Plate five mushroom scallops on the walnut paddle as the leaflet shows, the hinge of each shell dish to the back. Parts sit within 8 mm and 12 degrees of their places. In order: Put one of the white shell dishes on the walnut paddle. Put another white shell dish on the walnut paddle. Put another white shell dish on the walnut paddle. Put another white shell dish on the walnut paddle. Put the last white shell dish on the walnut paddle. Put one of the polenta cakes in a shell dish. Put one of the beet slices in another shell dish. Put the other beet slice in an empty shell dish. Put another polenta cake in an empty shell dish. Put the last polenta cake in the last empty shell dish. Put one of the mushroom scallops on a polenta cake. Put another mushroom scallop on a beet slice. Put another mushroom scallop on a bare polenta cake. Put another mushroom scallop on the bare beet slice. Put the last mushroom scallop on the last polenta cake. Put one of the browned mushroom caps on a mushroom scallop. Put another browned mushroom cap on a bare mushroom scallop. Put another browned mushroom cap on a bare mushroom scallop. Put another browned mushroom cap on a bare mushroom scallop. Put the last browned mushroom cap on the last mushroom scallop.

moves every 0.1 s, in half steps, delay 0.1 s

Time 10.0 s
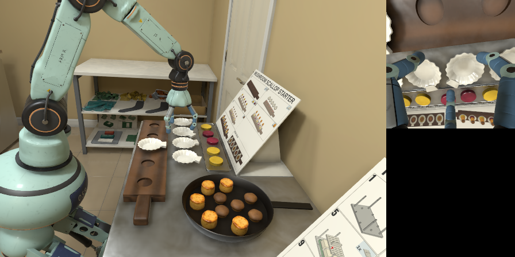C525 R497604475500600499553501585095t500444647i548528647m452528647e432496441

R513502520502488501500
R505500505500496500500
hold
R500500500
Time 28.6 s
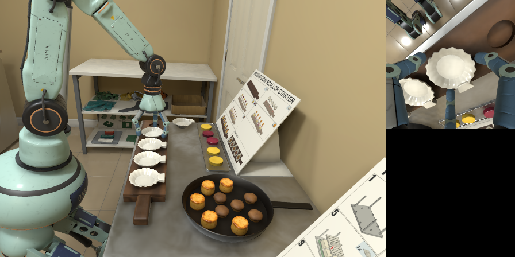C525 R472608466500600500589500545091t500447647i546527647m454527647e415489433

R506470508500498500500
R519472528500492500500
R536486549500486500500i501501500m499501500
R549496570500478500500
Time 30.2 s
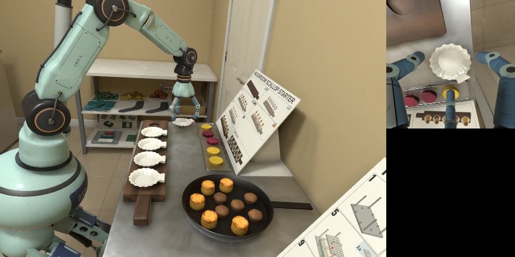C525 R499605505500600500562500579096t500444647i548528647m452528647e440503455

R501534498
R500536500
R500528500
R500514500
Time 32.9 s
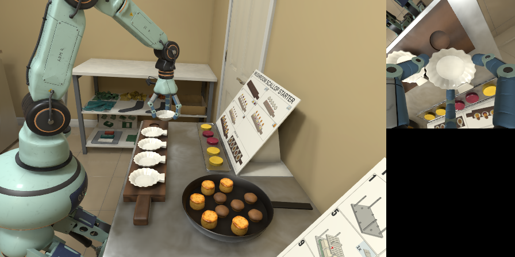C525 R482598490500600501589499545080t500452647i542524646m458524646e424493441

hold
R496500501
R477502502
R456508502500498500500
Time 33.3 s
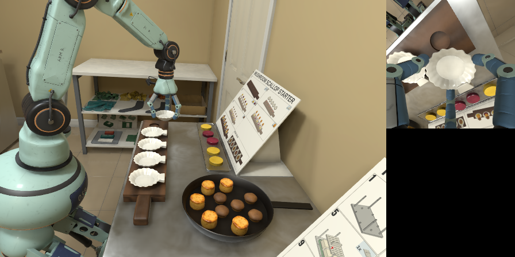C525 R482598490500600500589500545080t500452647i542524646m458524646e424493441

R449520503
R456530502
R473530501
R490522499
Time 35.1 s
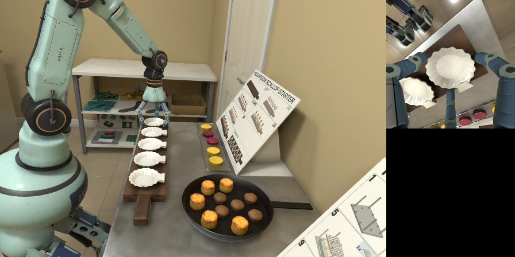C525 R471606491500600501589500546091t500447647i546527647m454527647e422492440

R557476512500490500500i490494500m510494500
R581490516498486499500t500512500i490494500m510494500
R595500518498482499500t500502500i498498500m502499500
R600508521500480500500t500506499i493496499m507496499
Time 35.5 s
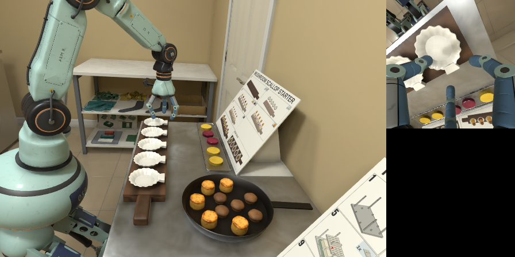C525 R482601493500600500585500552068t500459647i536521647m463521647e427494443

R602510522501478498500t500502500i499499500m501499500
R602510520501478498500t500506499i495497499m505497499
R600510519501478498500t500502500i498499500m502499500
R596512520501480498500t500503499i496498499m504498499
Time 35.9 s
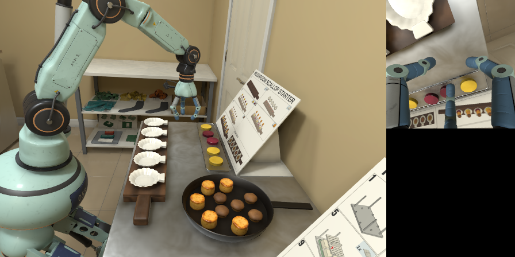C525 R504602497500600500576500565058t500464647i532519646m467519646e441502452

R590512519501484498500t500499500i500500501m499500500
R570508515501488498500m500500501
R547504509501492498500
R522502504
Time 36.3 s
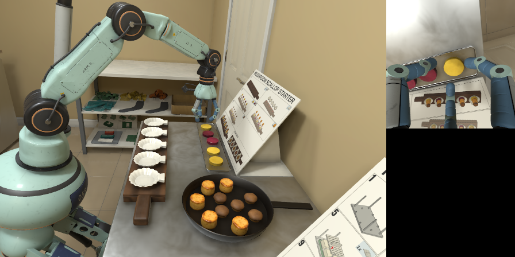C525 R524604501500600500567500574055t500465646i531518647m469518646e454514458

hold
hold
hold
hold
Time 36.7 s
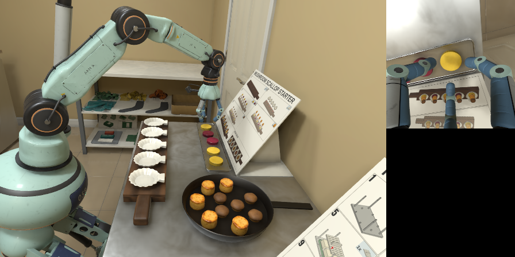C525 R526605501500600500566500575056t500464646i531518647m469518647e456515459

R500524500
R500546500
R500546500
R500534500
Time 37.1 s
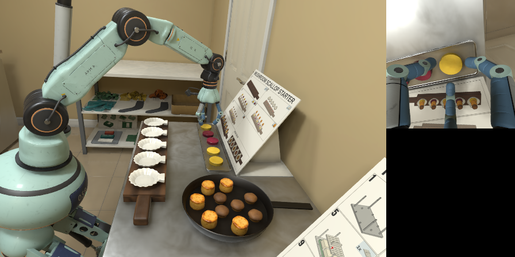C525 R526610501500600500566500575056t500464646i531518647m469518647e457517459

R500520500
hold
hold
Rt500505501i494497500m506497500
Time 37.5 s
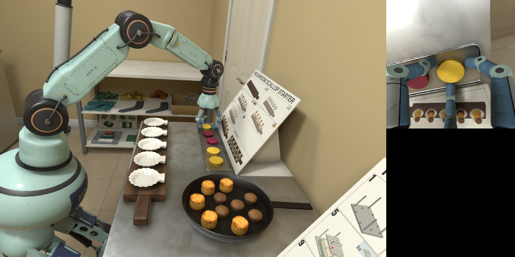C525 R527614501500600500566500575055t500464646i531518647m469518647e458518460

Rt500511501i489494500m511494500
Rt500512500
Rt500502499i496498499m504498499
Rt500504497i492496496m507496496
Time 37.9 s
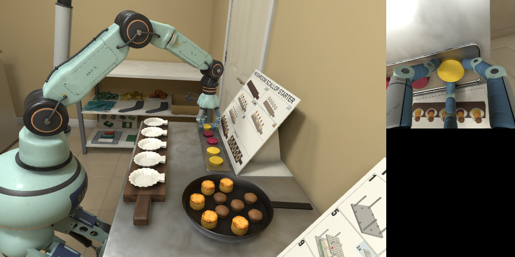C525 R527614501500600500566499575043t500471648i526515648m474515648e458518460

hold
Ri493496497
hold
hold
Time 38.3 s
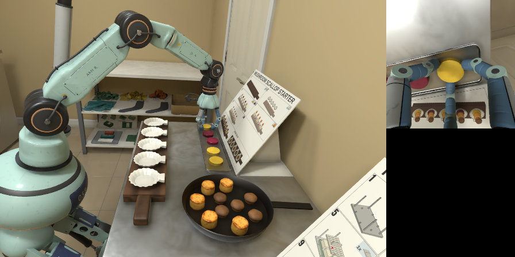C525 R527614501500600500566500575042t500470646i525515646m475514646e458518460

R500480500i494497498m506497498
R496460499500502500500
R477450494500506500500
R457450490500512500500
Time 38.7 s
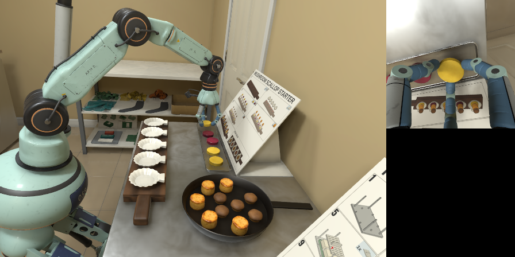C525 R526609501500600500567499574042t500470646i525514646m475514646e457517459

R434458484500520500500
R417472477500524500500
R409484475499528502500
R407492474499530502500
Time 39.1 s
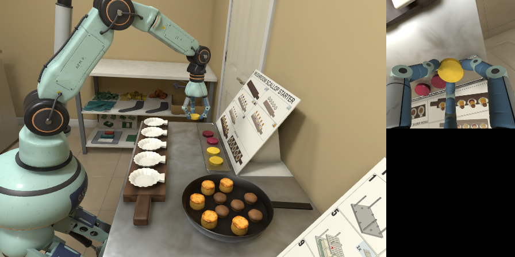C525 R510601497501600501578499563042t500471646i525514646m475514646e445505453

R407494474499532502500
R407494476499530502500
R411496477499528502500
R420498480499524502500
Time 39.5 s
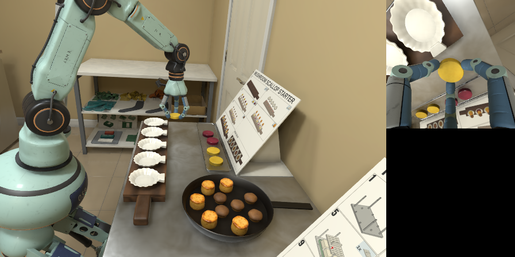C525 R490600492501600500590499543041t500471646i525514646m475514646e431496446

R438498483499516502500
R460498489499510502500
R481498495499506502500
R494500498
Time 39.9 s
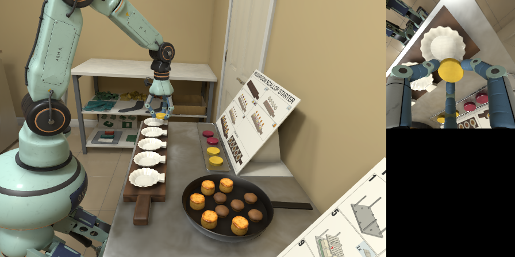C525 R478600489501600500595499533041t500471646i525514646m475514646e422492440

hold
Ri495496498
R498500501
R484504504
R471508509
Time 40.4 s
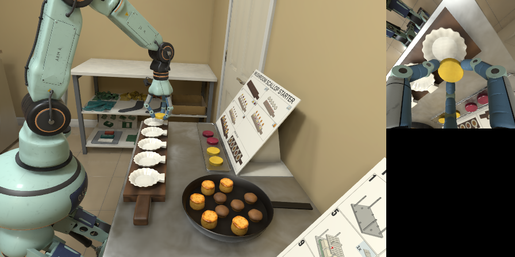C525 R477600489500600500595500532041t500471646i525514646m476514646e422492439

R469518508
R473528507
R486528505
R496522501t500503499i496498499m503498499
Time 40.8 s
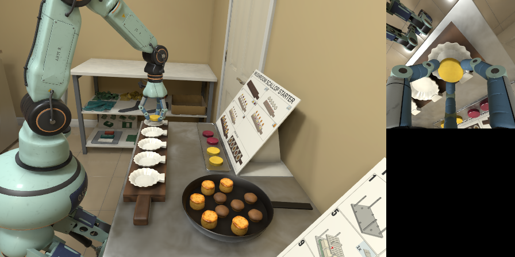C525 R471604490500600500595500532041t500471646i525513646m476514646e421492440

R500512500t500501500i499499500m501499500
Rt500499500i501501500m499501500
Rt500497500i503502500m497502500
Rt500496500
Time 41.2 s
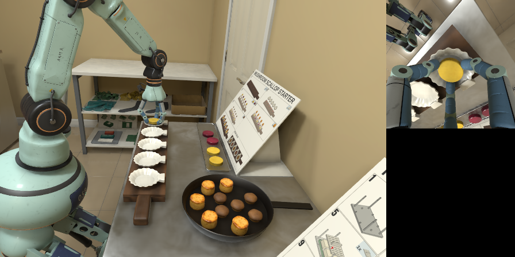C525 R470607491500600500595500532042t500470646i525514646m475514646e422492441

Rt500497500i502501500m498501500
Ri502501500
Rt500498500
Rt500498500
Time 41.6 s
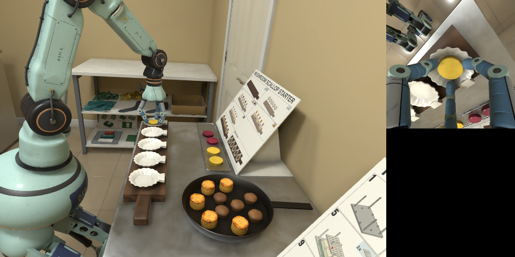C525 R471607491500600500595500532047t500468646i527515646m473516646e422492441

Ri502501500
Rt500498500
Rt500498501
hold
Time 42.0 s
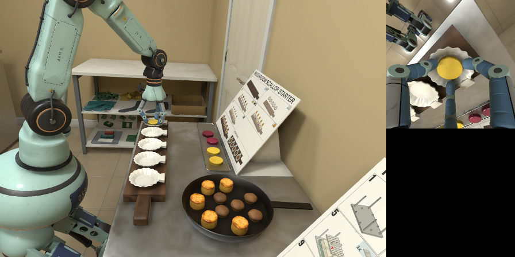C525 R471607491500600500595500532048t500467646i528515646m473516646e422492441

Rt500498501i502501501
R502494499t500496501i503502501m499501500
R509480498i504502501
R528476497500496500500t500498500i502501500m498501500
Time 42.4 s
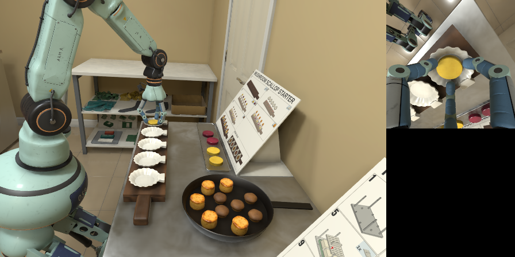C525 R471606491500600500595500532050t500466646i529516646m472516646e422492440

R553482496500490500500t500501500i501501500m498501500
R576492494500484500500t500501500
R591500492500478500500
R598504490501476498500m499501500
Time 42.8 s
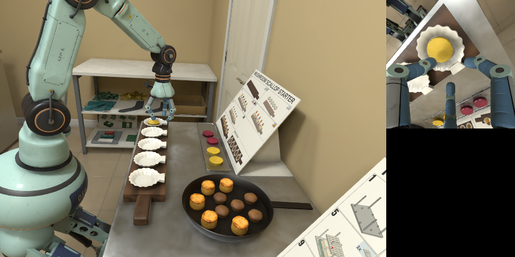C525 R481602490500600500592500539054t500465647i531517646m470517646e426493442

R598506490501474498500
R600506490501472498500
R601508488499472498500
R598508490499476498500
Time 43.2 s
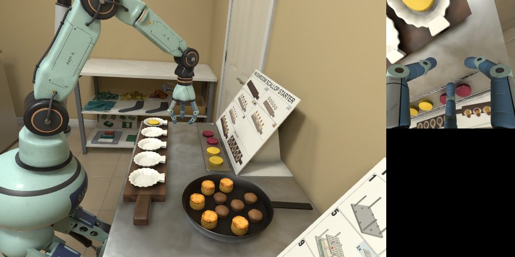C525 R503603487500600501582500557054t500465647i531517646m470518646e438500447

R594506491501478498500
R579506493501482498500
R557504495501488498500
R534502497
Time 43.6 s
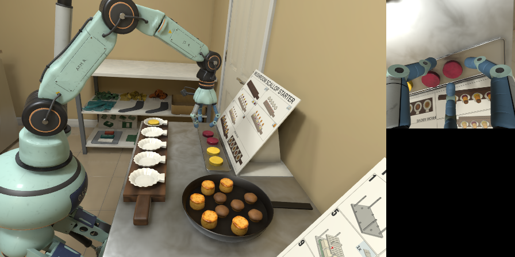C525 R523604485500600500572500570055t500465647i531517646m470518646e451509450

R513502497498498499500
R502500499
hold
hold
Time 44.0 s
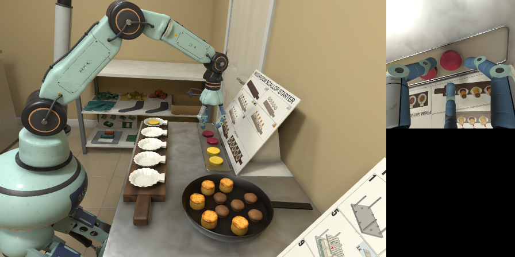C525 R528605484500600500570500572055t500465647i531517646m470518646e454511451

hold
R500524500
R499546502
R499546502
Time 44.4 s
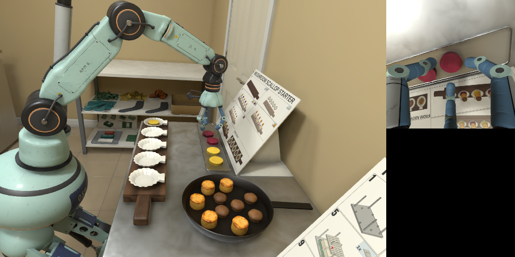C525 R528608484500600500570500572055t500465647i531517646m470518646e454512451

R500534500
R501518498
R500506500
hold
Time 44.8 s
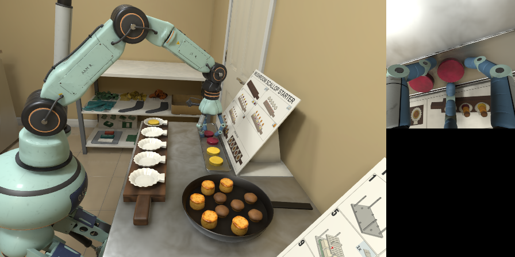C525 R528614484500600500570500572055t500465647i531517646m470518646e457514452

Rt500506500i495498500m504497500
Rt500512500i490495500m510494500
Ri490495500
Rt500501499i498499499m502499499
Rt500503497i495497497m505497497
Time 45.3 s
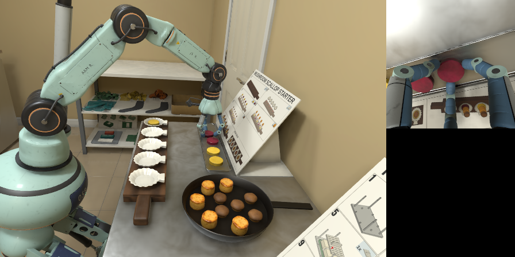C525 R528614484500600500570500572044t500471648i526515647m474516647e457514452

Rt500504497i494496497m506496497
hold
Ri495497498m505497498
hold
hold
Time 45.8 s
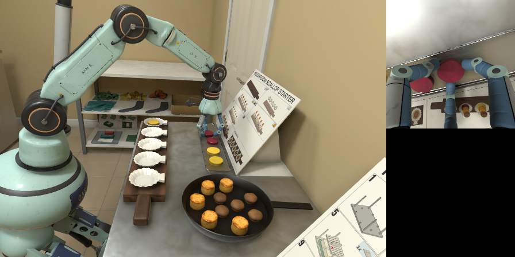C525 R528614484500600500570500572044t500471646i526515646m474515646e457514452

R500480500
R497460497502502501500
R478450490502506499500
R455448481500512500500
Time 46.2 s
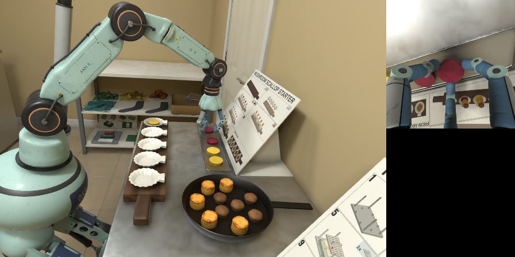C525 R527609484500600501571499571044t500471646i526515646m474515646e455512451

R433458473498518499500
R420474468500522500500
R411486463499524502500
R409492462499526502500
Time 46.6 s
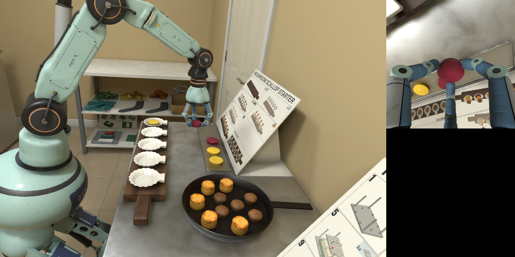C525 R511601478501600501580499560044t500471646i526515646m474515646e442502445

R409494462499528502500
R411496463499528502500
R414496466499524502500
R420496468499520502500
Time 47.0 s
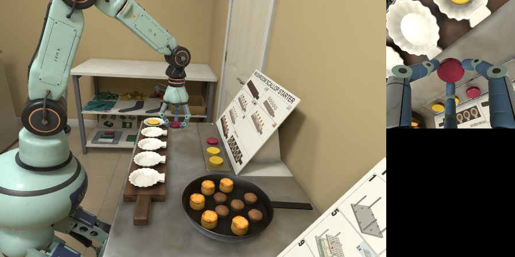C525 R491600470501600500591499542044t500471646i526515646m474515646e426493438

R438498475499516502500
R459498483499510502500
R479500492
R494500498500502500500
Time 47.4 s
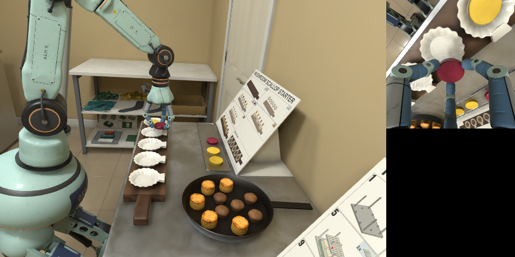C525 R479600465501600500594499533044t500471646i526515646m474515646e415489432

hold
R502500501499500502500
hold
Rt500504499m505496498
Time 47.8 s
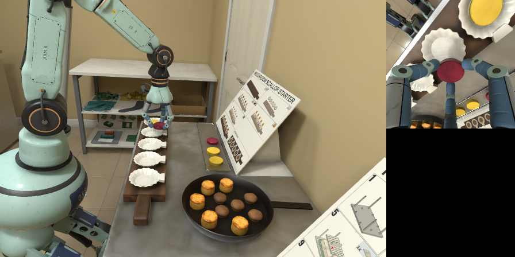C525 R479600465500600500595500532044t500471646i526515646m474515646e414489432

R496500501
R482504503
R471508507
R469518506
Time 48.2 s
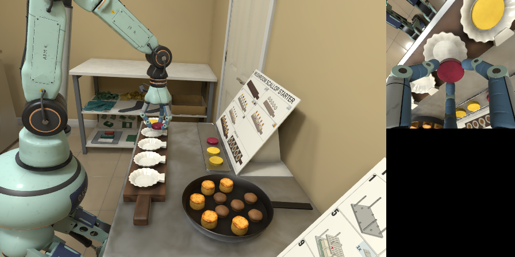C525 R477600465500600500595500532044t500470646i526515646m473515646e414489432

R474528505
R485528502
R496522501t500503499i496498499m504497499
Rt500501500i499499500m501499500
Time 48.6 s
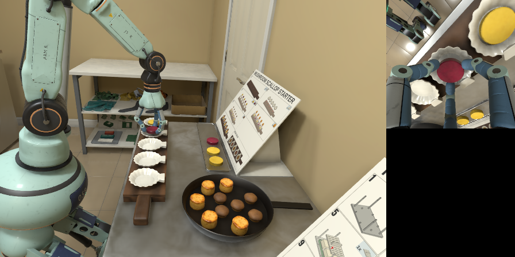C525 R472606466500600500595500532044t500470646i526515646m473515646e413489432

Rt500499500i501501500m499501500
R500500500t500497500i502501500m498501500
Ri502501500
hold
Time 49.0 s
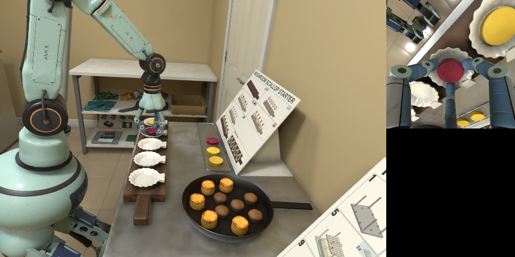C525 R472607466500600500595500532047t500469646i527515646m472516646e414489432

Rm499501500
Ri502501500
hold
Rt500498500
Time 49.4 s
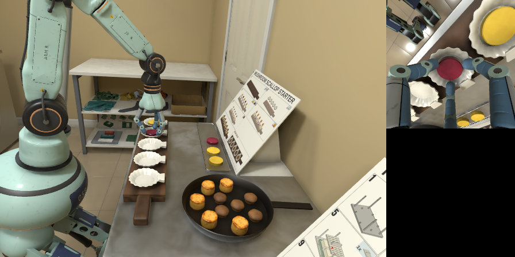C525 R472607466500600500595500532048t500468646i527516646m472516646e414489432

Ri502501500
hold
R500498500t500497501i503502501m498501500
R506486500i504502501m497501500
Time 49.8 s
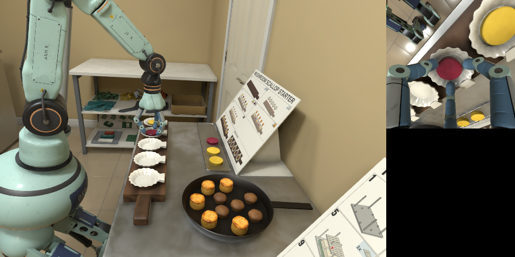C525 R472607466500600500595500532049t500468646i528516645m472516646e414489432

R516476500t500497501m499500500
R541480501500502500500i501501500
R569488505m500501500
R590496506500504500500m500501501
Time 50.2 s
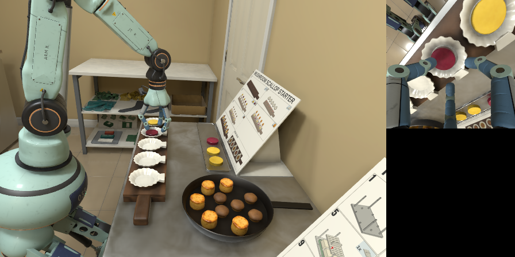C525 R479602466500600500595500532054t500465647i531518646m470517646e415489433

R598502504501506498500
R602506505501506498500
R602506505501506498500
R603506503499506498500
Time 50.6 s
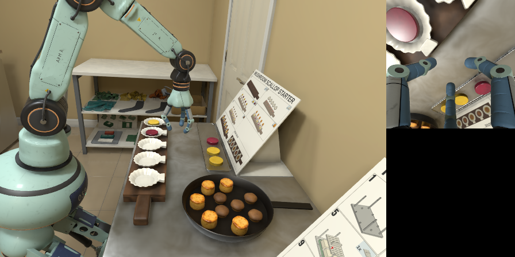C525 R500603468500600500596500528055t500464647i531518646m470518647e430494438

R602508505499506498500
R598508504501506498500
R592506505
R572504503501502498500
